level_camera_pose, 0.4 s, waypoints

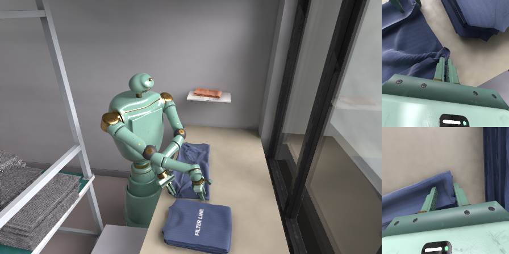R 86 1061 1066, 29 96 1, -20 7 -98, 40. L -106 1052 1083, 50 80 -34, -72 16 -68, 6. Base. Camera 1877, 0 47 88, 100 -1 0
R521765516529596501480507402040 L474763521550580466428516432006 B500500500

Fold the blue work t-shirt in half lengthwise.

R521766518529596502480508402030 L474763521549580466428516432007
